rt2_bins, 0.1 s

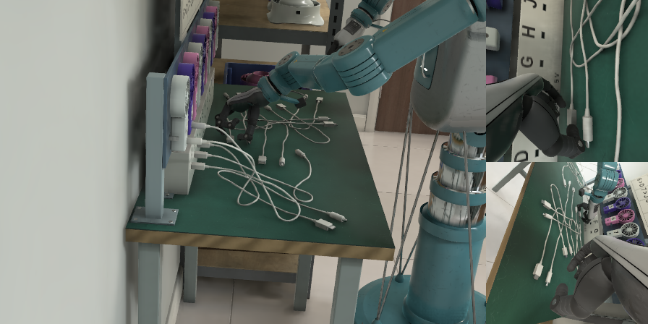R 328 -325 100, 34 -20 -92, 51 86 0, 15, tips 18 26 106, 17 68 108, 7 43 74. L 576 74 7, 28 47 -84, -85 52 0, 21, tips 17 -22 106, 17 -72 108, 6 -44 74. Base. Camera 453 1626 605, 5 -92 -39, -99 -8 6

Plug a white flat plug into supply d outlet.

0 128 128 128 128 128 128 215 128 128 128 128 128 128 128 128 128 127 128 127 128 128 135 209 128 127 128 128 129 128 128 128 128 128 128 128
